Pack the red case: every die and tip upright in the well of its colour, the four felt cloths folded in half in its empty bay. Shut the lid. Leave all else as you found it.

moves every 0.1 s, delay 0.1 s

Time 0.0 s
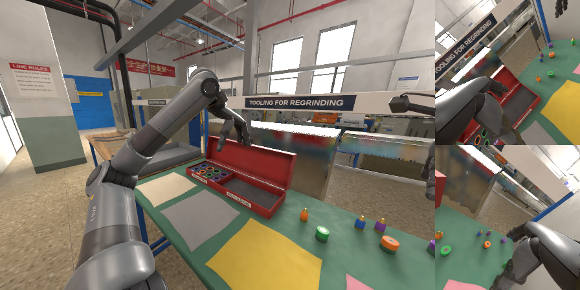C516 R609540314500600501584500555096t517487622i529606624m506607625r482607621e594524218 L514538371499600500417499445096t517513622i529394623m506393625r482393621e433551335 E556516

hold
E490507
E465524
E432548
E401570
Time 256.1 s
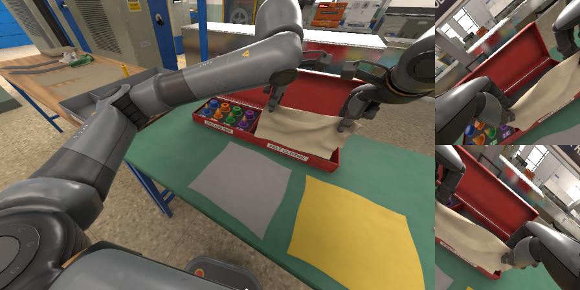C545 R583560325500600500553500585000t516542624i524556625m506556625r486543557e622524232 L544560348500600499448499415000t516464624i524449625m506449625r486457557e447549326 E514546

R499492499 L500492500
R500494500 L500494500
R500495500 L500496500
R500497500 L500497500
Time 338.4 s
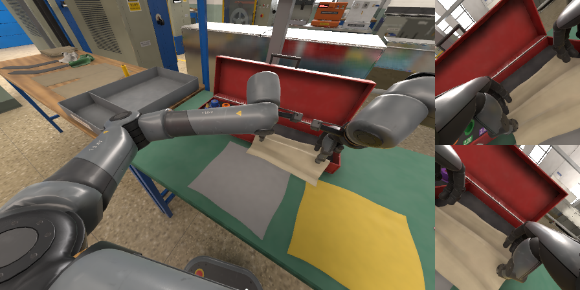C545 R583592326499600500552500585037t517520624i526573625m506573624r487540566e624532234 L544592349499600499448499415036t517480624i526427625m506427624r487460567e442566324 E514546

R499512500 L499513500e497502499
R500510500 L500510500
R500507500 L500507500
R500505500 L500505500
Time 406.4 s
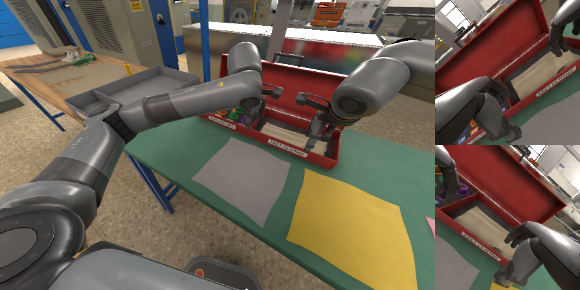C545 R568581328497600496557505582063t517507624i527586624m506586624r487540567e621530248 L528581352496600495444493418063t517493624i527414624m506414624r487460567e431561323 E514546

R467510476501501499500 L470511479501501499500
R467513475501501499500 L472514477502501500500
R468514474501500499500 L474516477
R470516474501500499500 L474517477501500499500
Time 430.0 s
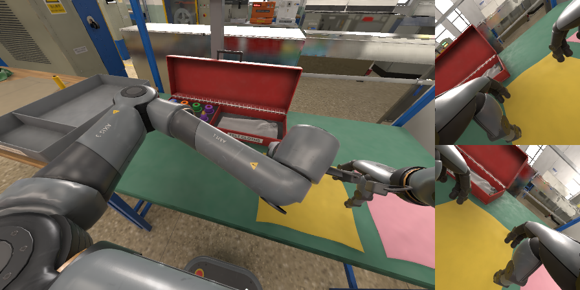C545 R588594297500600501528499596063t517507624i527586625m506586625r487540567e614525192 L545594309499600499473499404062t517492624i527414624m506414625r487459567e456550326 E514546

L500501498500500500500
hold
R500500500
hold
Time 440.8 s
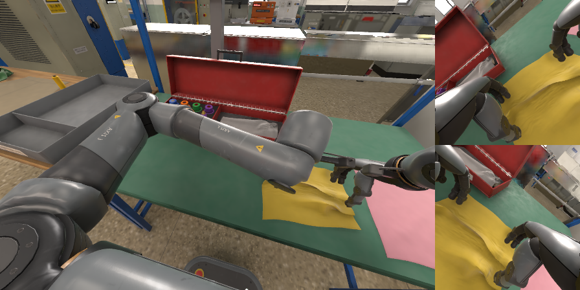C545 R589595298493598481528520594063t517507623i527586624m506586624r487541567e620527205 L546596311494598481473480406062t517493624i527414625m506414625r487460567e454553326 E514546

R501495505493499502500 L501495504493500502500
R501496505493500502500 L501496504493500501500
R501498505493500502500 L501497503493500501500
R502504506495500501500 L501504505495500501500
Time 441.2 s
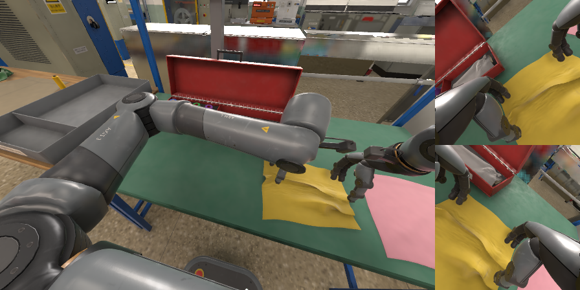C545 R589593300490595471527531591063t517507623i527586624m506586624r487541567e623529212 L546595312491595471474469408062t517493624i527414625m506414625r487460567e455554326 E514546

R502512507 L502510507
R501513506 L502512507
R501510504 L501509505500500500500
R501506502 L500506502
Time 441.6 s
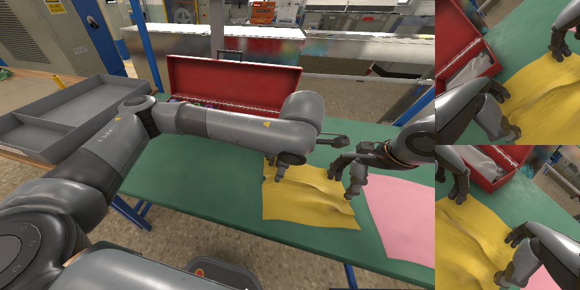C545 R590597303490594468526534590063t517507623i527586624m506586624r487541567e624531215 L547598315490594467474466410062t517493624i527414625m506414625r487460567e454556326 E514546

R500503500 L500503500
L500501500
hold
R500500500
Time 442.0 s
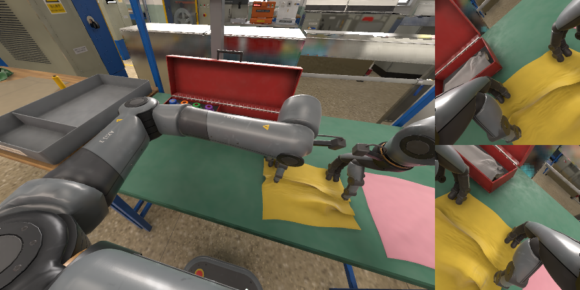C545 R590598303490594468526534590063t517507623i527586624m506586624r487541567e624531216 L547599315490594467474466410062t517493624i527414625m506414625r487460567e455556326 E514546

hold
L500500500
L500501500
R500501500
R500502500 L500502500
R500502500 L500502500
hold
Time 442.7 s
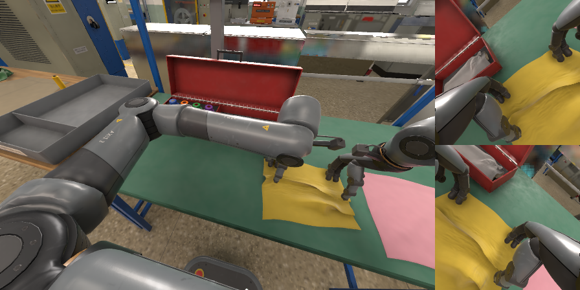C545 R590599303490594468526533590063t517507623i527586624m506586624r487541567e624531216 L547600315490594468474466409061t517493624i527414625m506415625r487460567e455557326 E514546

Lm500499500
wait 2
R500501501
R501501504 L500502502
R502501507 L501502504
R503501512 L502502507m500498500
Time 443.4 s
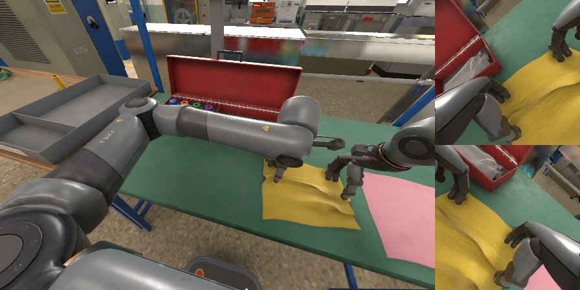C545 R591599305490594468526534590062t517507623i527584624m506585624r487541567e625532218 L547600316490594468474466409060t517493624i527416625m506415625r487460567e455557326 E514546

R504501516i500502500 L502501509i500497500
R505501518i500503501 L502501511
R505502518 L503502511i500496500m500497500
R505502518i500505501m500502501 L503502511i500495500
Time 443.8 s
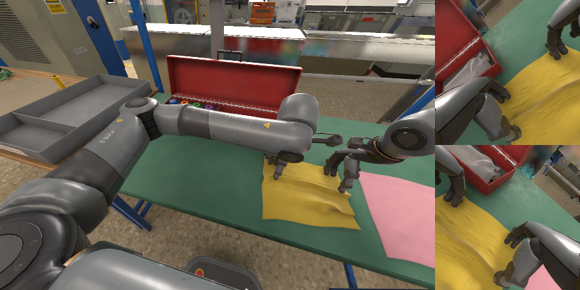C545 R592599310490594468526534590061t517507623i527583625m506585624r487541567e626534224 L548600319490594468474466410060t517493624i527416625m506415624r487460567e455557326 E514546

R506501518i501507500 L503502511
R506501518 L503502511m500497500
R505502516i501508499 L502502510i501494500
R504502513i501508499m500503500 L501502508
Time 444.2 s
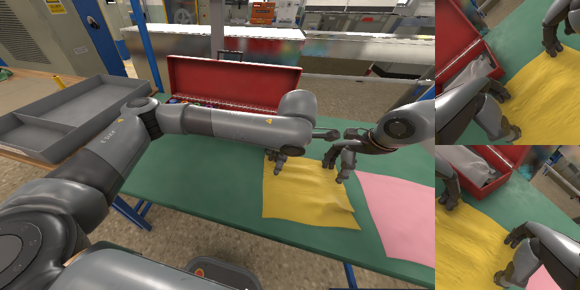C545 R594599317490594468526534590061t517507623i527583625m506585625r487541567e626536230 L549600323490594468474466410061t517493624i527416625m506414624r487460567e456556326 E514546

R503501509 L501502506
R502501506i501508499 Li501494500m500498501
Rm500503500 Li501493500
R501502502 L500503502
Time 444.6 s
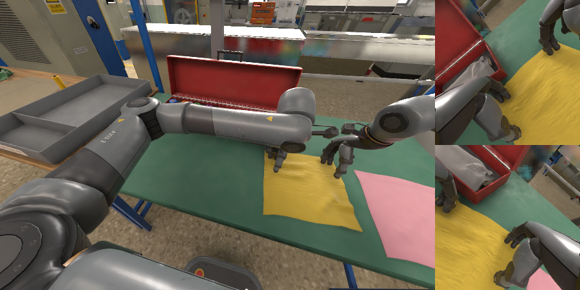C545 R595599320490594468526534590063t517507623i527587624m506586625r487541567e626537232 L550600325490594468474466409062t517493624i527415625m506414625r487460567e456556326 E514546

hold
L500503502
Li501493499
R501501501500500500500 L500502502
R501498501501500500500 L500500501501499500500
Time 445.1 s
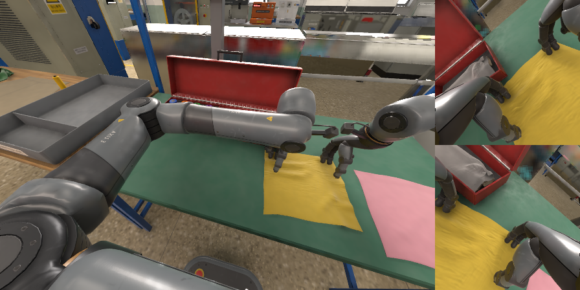C545 R595599320490594468526533591064t517507623i527587624m506587625r487541567e626537232 L550600325490594468474466409062t517493624i527414625m506414625r487460567e456556326 E514546

R500495499502500499500i500504500 L500496500502499500500
R499491496503499499500i500501500m500499500 L499492497503499500500
R498491493505499499500i500496501 L499491494505499499500i500502501m500501500
R498495491507498499500i500495501 L498495491507499498500i500505501
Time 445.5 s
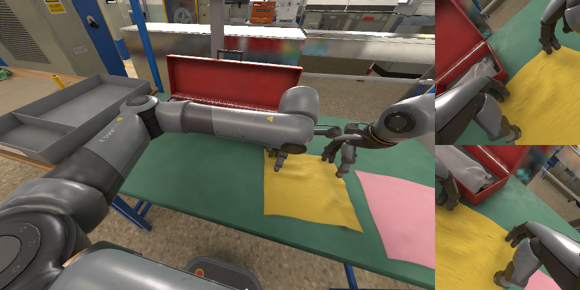C545 R595596319491596473526528592065t517507623i528590624m506587625r487541567e626535227 L549597324492596472475471408066t517493624i528408624m506412625r487460567e456555326 E514546

R498500489507498498500m500499500 L498499490507498498500i499505500m500502499
R498502487507498498500i500498500 L498502490507498499500i500504500
R497503486507498499500 L498503490507498499500m500501500
R497503486507498499500 L498503489507497499500
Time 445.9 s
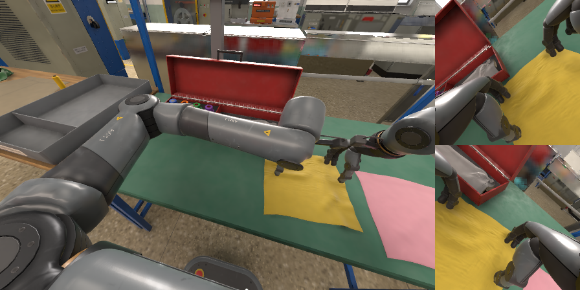C545 R594597314495598483524518596063t517507623i527586625m506586625r487541567e624532217 L548598320495598483477482404062t517493624i527414625m506414624r487460567e455555326 E514546

R497502486507498499500 L498503488507497499500
R497503485507497498500 L498503488507498499500
R497503486507497498500 L498503488507498499500
R497503486507498499500 L498502489507498498500
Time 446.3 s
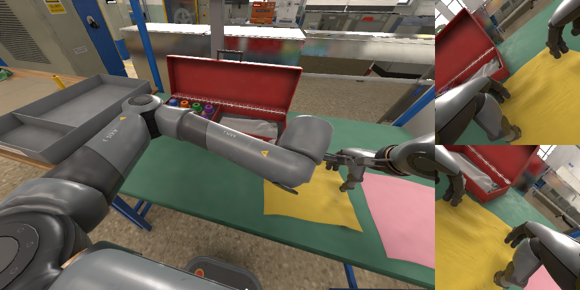C545 R593598309498600494520507598063t517507623i527586625m506586625r487541567e621528207 L548599315497600493480492402062t517493624i527414625m506414625r487460567e457555326 E514546

R497504487506498499500 L498503490506498498500e505495500
R498506490504499499500e494499489 L499506492505499499500e504493500
R498507494502499500500e497497494 L499508495503499500500e504493500
R499507498 L500508498e503493501
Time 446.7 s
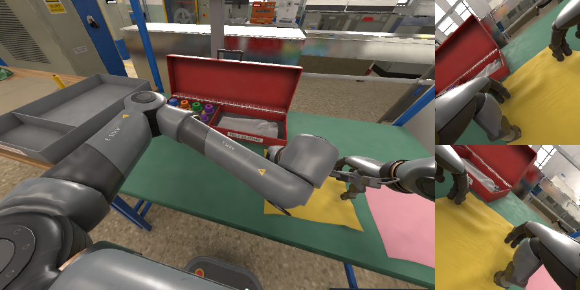C545 R592600305499600501518500598063t517507623i527586625m506586625r487541567e618526201 L547601312499600500482500402062t517493624i527414625m506414625r487460567e459552326 E514546

R500508499500500500500 L500507500e501494500
R500504501 L500504501
hold
R500501500 Lm500499500
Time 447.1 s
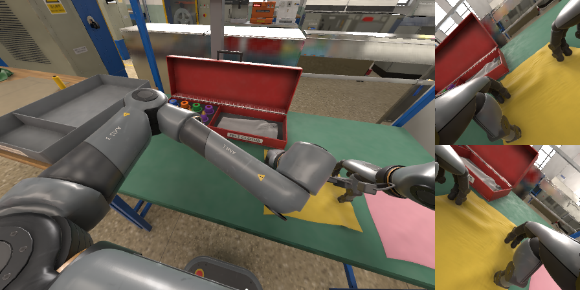C545 R592602305499600501518499598063t517507623i527586625m506586624r487541567e619526202 L547603312499600501483500402062t517493624i527414625m506415624r487460567e459551326 E514546

L500502500
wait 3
R500502500 L499503500
R500503500
hold
R500503500 L500504500m500499501
hold
R500504500
Rt500501501
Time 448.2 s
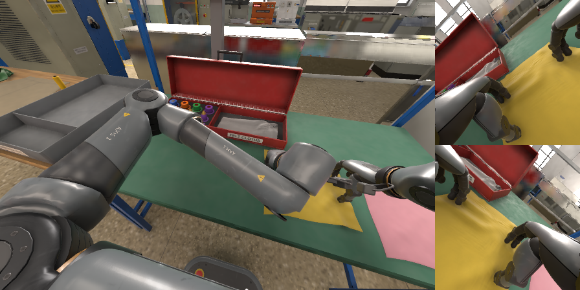C545 R592602305500600501518499598062t517507624i527586625m506586624r487541567e619526202 L547603312500600501483501402061t517492624i527414625m506414624r487460567e460551326 E514546

hold
Rm500500501 Lm500498501
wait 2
R500504501 L500504501t500495500i500505500m500505500
R500503502 L500504503t500490500i499510500m500511500
R501503503 L500504504t500494500i500502500m500503500
R501503504 L500504503t501478497i499509499m500511498r500500498
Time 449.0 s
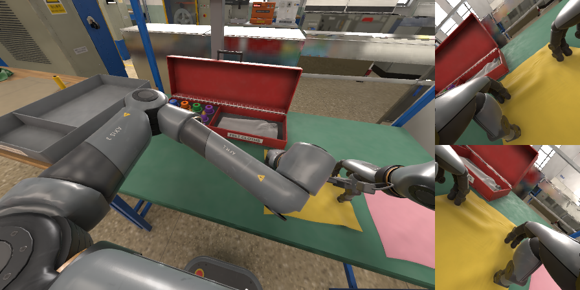C545 R592602305500600501518499598062t517507624i527586625m506585624r487541567e619526203 L547603313500600501483501402053t517489624i527420625m506417625r487460567e459551326 E514546

R501504504 L500504503t503464491i499516497m500518496r500500497
R501503504t500502499 L500504504t504459488i498520496m500521495
R501503505m500504501 L500504504i498520496m500517496r500500497
R501503505m500506502 L501503504t501490498i499512498m500510499r500500497
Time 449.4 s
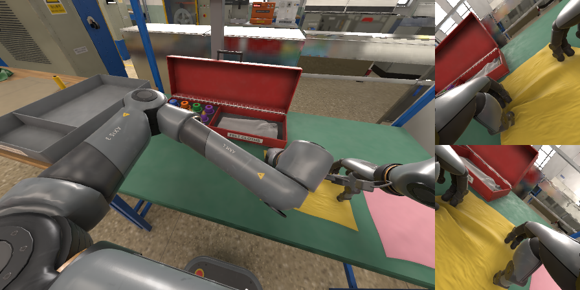C545 R592602307499600501518499598059t517507623i527585625m506581624r487541567e620527204 L548604314500600501483501402000t520450614i525437622m506438620r487460564e459551326 E514546

R501503504t500502500m500508502 L501503503t499505504i500506500m500503501
R501503504t500500501 L500503503t498510506i500502501m500499503r500500497
R501504504m500510501 L500504503t498511506
Rt500499500m500511501 Lt499510505i500499501m500498502r500500497
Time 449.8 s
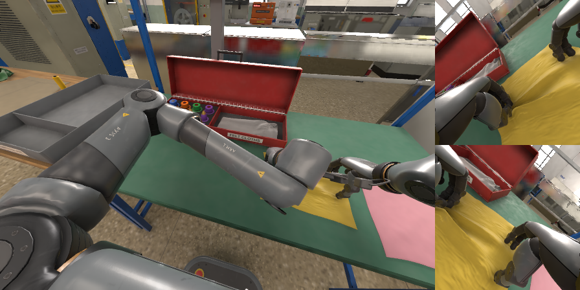C545 R592602308500600501518499598059t517508624i527586625m506581624r487541567e620527205 L548604315500600501483501402000t518455618i525441622m506441622r487460560e459552326 E514546

Rm500512501 Lt499507503r500499498
Rm500512501 Lt500506502i500498502m500498502
Li500497502r500499501
R501503502t500501500m500512501 L500505501t500505502r500500502
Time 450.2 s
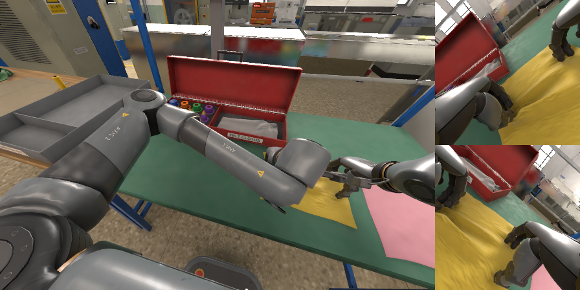C545 R592602308500600501518499598062t517507623i527586625m506584624r487541567e621527206 L548604316500600501483501402003t518461621i525442623m506441623r487459558e459552326 E514546

Li500497501r500500503
Lr500501503
Lt499504501r500501503
L500505501t500497499i500501500m500502500
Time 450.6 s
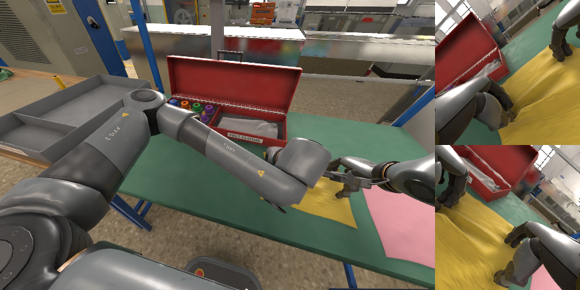C545 R592602308500600501518499598062t517508623i527586625m506587624r487541567e621527205 L548604316500600501483501402004t518462622i525442623m506441623r487459561e459552326 E514546

Lt502484494i499507498m500508497
L500504501t504472487i499514495m500514494r500499498
R501504502 Lt504470484i499516494m500514493r500500497
Li499515494m500511495r500500497
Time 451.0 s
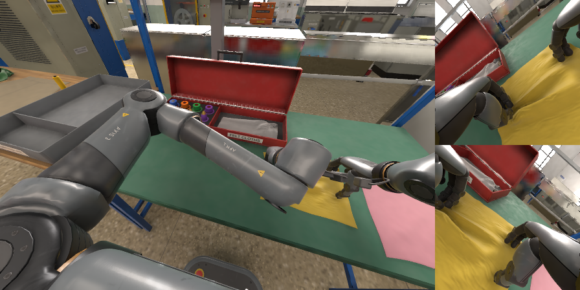C545 R592602308500600501518499598062t517508623i527586625m506587624r487541567e620527205 L548604316500600501483501402000t518451618i524444623m506448621r487459562e459551326 E514546

R501503502m500509502 Lt504479488i499516493r500500497
Li499517493m500510495
Lt504478488r500499498
Rm500509501 Li499518493m500510495
Lt504478487r500499499
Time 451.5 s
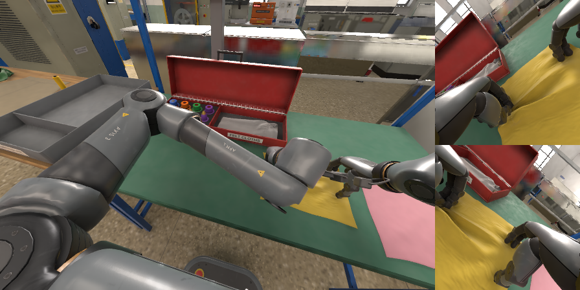C545 R593602308500600501518499598062t517508623i527586625m506586625r487541567e620527205 L548604316500600501483501402000t517450619i524444624m506450621r487458558e459551326 E514546

Lt505477486m500511494r500499499
Rm500508501 Li498519492m500511494r500499499
R501503502 L500504500
hold
Lt505476486m500511494
Rm500508500
Li498519491
hold
Lt505475485m500511493
R501503501 L500503500
Rm500506501
L500504500
R501504501
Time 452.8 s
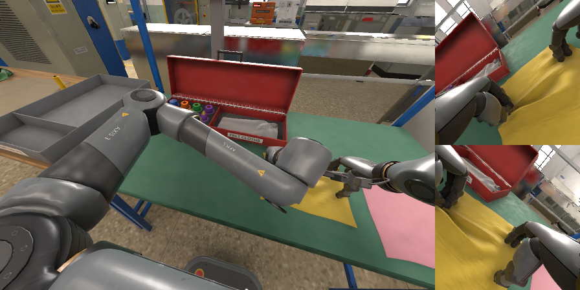C545 R593602308500600501518499598063t517507623i527586625m506587625r487541567e620527205 L548603316500600501483501402000t517450619i524445624m506451621r486457557e459551326 E514546

Rm500505501
R501503501
Rt500499500
hold
Rm500504501
R501504501
hold
R501503501m500504501
hold
Rm500503501
R501504501
hold
hold
hold
R501503501t500501500m500503501
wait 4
R500504500
hold
Rm500503501
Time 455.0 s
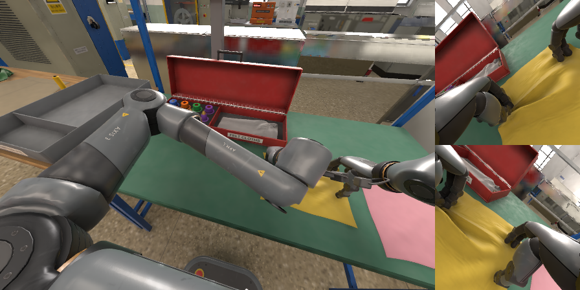C545 R593602308500600501518499598062t517508623i527586625m506586625r487541567e620527205 L548603316500600501483501402000t517450619i524445624m506451621r486457557e459551326 E514546

R501503501
hold
Rm500502501
R501504500
L500503500
hold
L500504500
hold
R501503501
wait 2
R500504500
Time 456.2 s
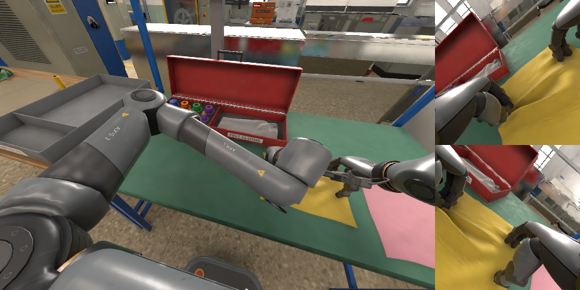C545 R593602308500600501518499598062t517508623i527586625m506586625r487541567e620527205 L548603316500600501483501402000t517450619i524445624m506451621r486457557e459551326 E514546

hold
Rm500502500
R501503500m500502500
hold
hold
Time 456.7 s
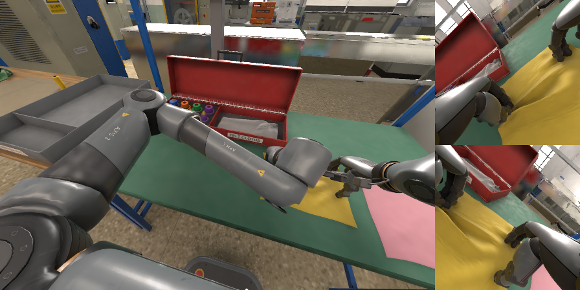C545 R593602308500600501518499598062t517508623i527586625m506587624r487541567e620527205 L548603315500600501483501402000t517450619i524445624m506451621r486457557e459551326 E514546

R501504501 L500503500
Rt500499501
hold
hold
Rt500499500m500502501
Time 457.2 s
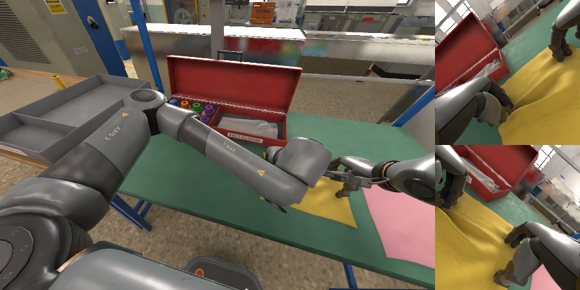C545 R593602308499600501518499598062t517508624i527586625m506586624r487541567e621528206 L548603315500600501483501402000t517450619i524445624m506451621r486457557e459551326 E514546

hold
Rt500499499
hold
R500503500
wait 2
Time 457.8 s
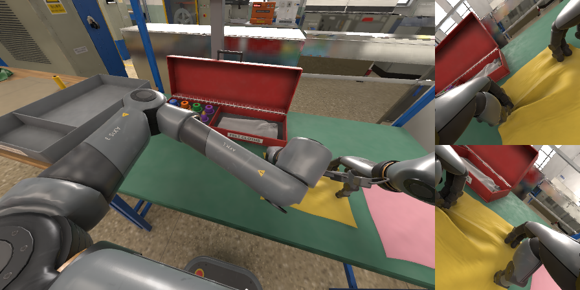C545 R592602308500600501518499598063t517507623i527586625m506586624r487541567e621527205 L548603315500600501483501402000t517450619i524445624m506451621r486457557e459551326 E514546

hold
Rt500501500
R501502500
hold
R501503500m500502501
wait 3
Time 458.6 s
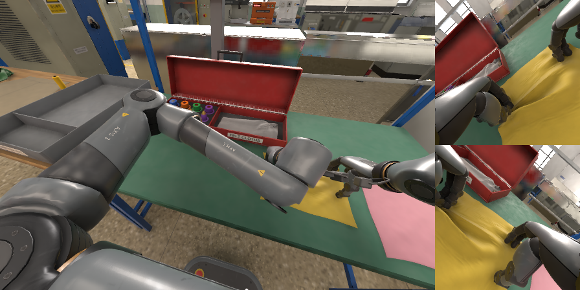C545 R593602308500600501518499598062t517508623i527586625m506586625r487541567e620527205 L548603315500600501483501402000t517450619i524445624m506451621r486457557e459551326 E514546

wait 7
Rm500501501
hold
hold
hold
Rt502514501i499486500m500488500
hold
Rm500487500
Rm500490499
Rt501506499
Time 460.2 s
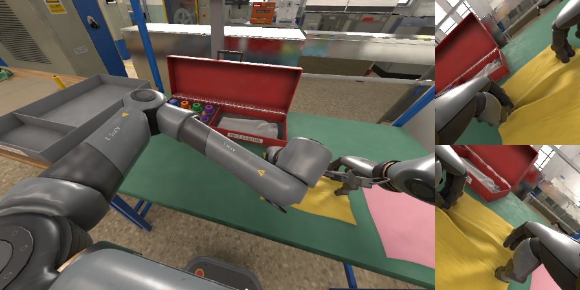C545 R593602308500600501518499598043t518515625i526573625m506577625r487541567e620527205 L548603316500600501483501402000t517450619i524444624m506451621r486457557e459551326 E514546

R500504501
hold
hold
hold
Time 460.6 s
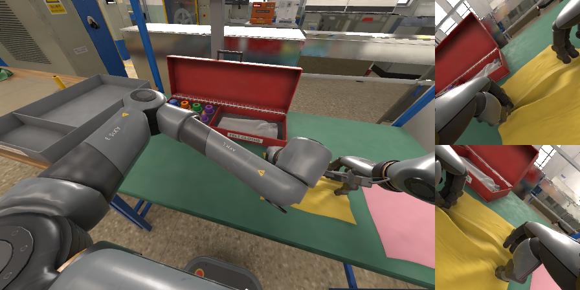C545 R593602308499600500518500598039t518517624i526572625m506573624r487541567e621527205 L548603316500600501483501402000t517450619i524445624m506451621r486457557e459551326 E514546

Rt499501500i500497500m500498500
Ri499494500m500495500
hold
R500503500i499493500m500495500
Ri500498499m500495500
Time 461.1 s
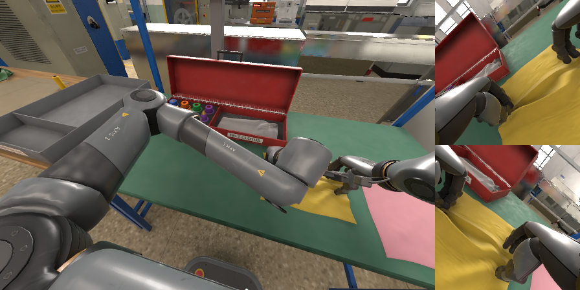C545 R593602308499600501518499598035t517516624i525568624m506567625r487541567e621527205 L548603315500600501483501402000t517450619i524445624m506451621r486457557e459551326 E514546

Rm500495500
Rm500495500
Rt500509499i500496500m500496499r500500499
R500504499t501524495i499489498m500489496r500500497
Rt503537488i498482495m500483492
Rt504539485i498481493m500482492r500500497
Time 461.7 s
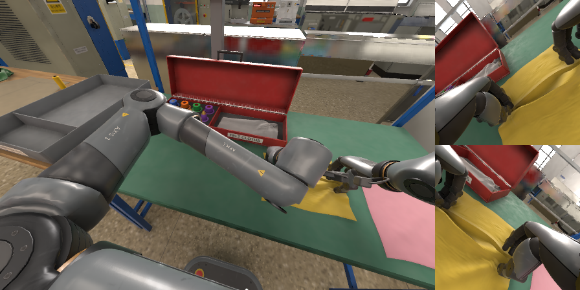C545 R593603308499600501518499598006t518536620i525559623m506557621r487541565e621527205 L548603315500600501483501402000t517450619i524445624m506451621r486457557e459551326 E514546

Ri499485494m500487494r500500497
Rt503521490i499487495m500488495r500500497
Rt503521490i499485495m500487495r500500497
Rt503522489i499484494m500486494r500500497
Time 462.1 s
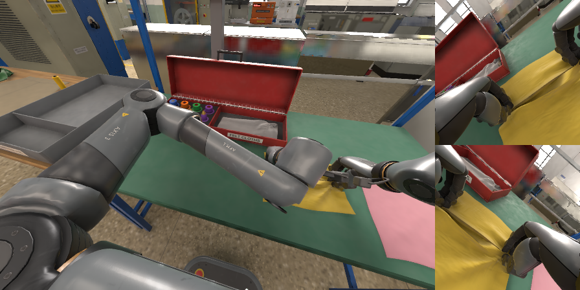C545 R593603308499600501518499598000t518541619i524556623m506554621r487541561e621528205 L548603315500600501483501402000t517450619i524445624m506451621r486457557e459551326 E514546

Rt503524489i499483494m500485494
Rt503526488i499482493m500485493r500501497
Rt503526487m500484492
R500501499t504528486i498481492m500483491r500501498 L500502500
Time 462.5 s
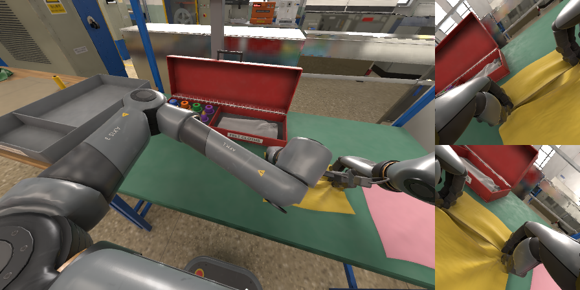C545 R593602308499600501518499598000t518540620i524555624m506553623r487542558e621527205 L548603315500600501483501402000t517450619i524445624m506451621r486457557e459551326 E514546

R500500499i498480491r500501499 L500500500
R500498500t504529485m500483491r500501499 L500498500
R499495500i498479491 L500495500
R499493499t504530484m500483490 L500492499
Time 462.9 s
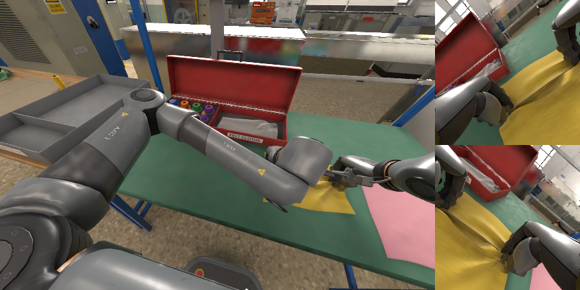C545 R592601308499600500518500598000t518540621i524554624m506551623r486543557e620527205 L548602315499600500483500402000t517450619i524445624m506451621r486457557e458551326 E514546

R499491499m500483490 L500491499
R500491500t504532484i498479490m500483490 L500491500
R500491501 L501491500
R500494501t504532483m500482490 L501494500
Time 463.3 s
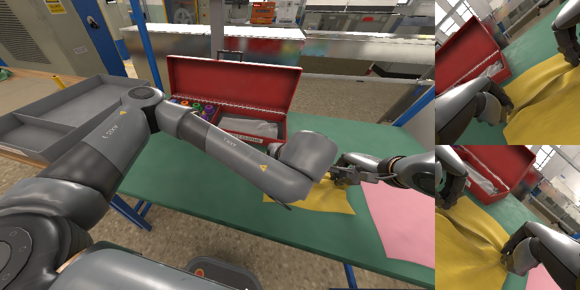C545 R592597308499600500518500598000t518540622i524554625m506551624r486543557e619527204 L548599315499600500483500402000t517450619i524445624m506451621r486457557e459550326 E514546

R500498500t504533483i498478490
Rm500481489
R500500500t504533482i498477489 Lt505476485m500511494
Rt504534481m500481488 Lt503481489i499516494m500508496r500499498
Ri498477489 Lt502487492i499513495m500506497
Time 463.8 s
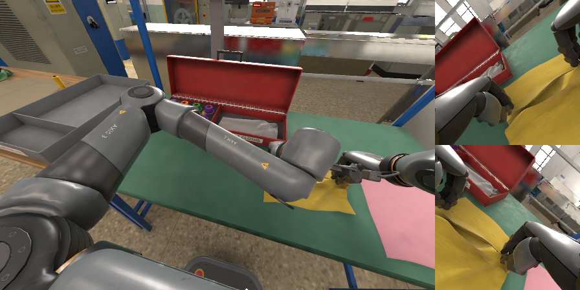C545 R592597308499600500518500598000t518539622i524553625m506550624r486543557e619526203 L548598315499600500483500402000t517450619i524444624m506451621r486457557e459549326 E514546

R499500500 Lt501495495i499506497m500500499r500501500
R499501499 L499501499t499515501i501491501m500486503r500503506
R499501499t504535481i498477489 L499503499t498532503i502482502m500474504r501504508
R499502498 L499504499t498534504i502478502m500477504r500501509
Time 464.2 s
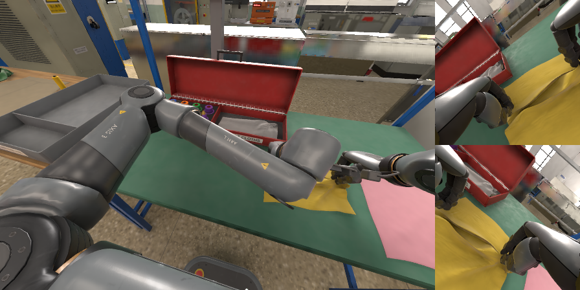C545 R592597308499600500518500598000t518539622i524553625m506549624r486543557e619526203 L548598315499600500483500402000t517456619i525441625m506444623r487459558e458550326 E514546

R499502498m500481488 L499503499t499523502m500484501r500500506
R499502498i498477489 L499503499t500509501i501493499r500499504
R499502499 L500504499r500500502
R498502499 L500504499t501500501i500500499
